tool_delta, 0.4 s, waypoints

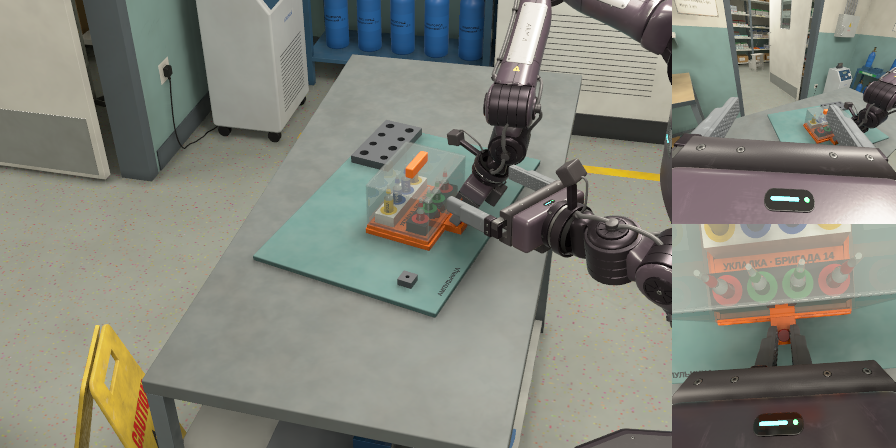R 186 1043 1448, -37 90 22, 49 -1 87, 14. L 171 712 1045, -63 7 77, 78 3 63, 110. Base. Camera 1087, -3 59 81, 100 5 0

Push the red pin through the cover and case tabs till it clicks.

R500500499500500500515 L500500499 B500500500
